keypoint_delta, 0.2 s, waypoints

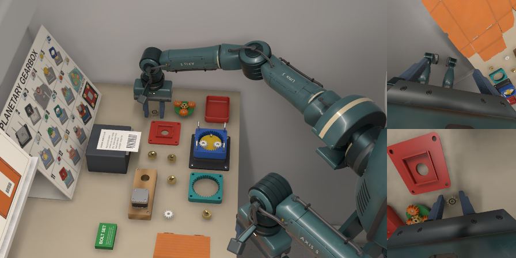R -95 1256 1276, 0 100 0, -100 0 7, 36. L 153 1022 627, 0 100 0, -54 0 84, 110. Base. Camera 1268, 2 72 69, 100 -2 0

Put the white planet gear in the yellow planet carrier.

R500494499500500500500500500 L500500500 B500500500
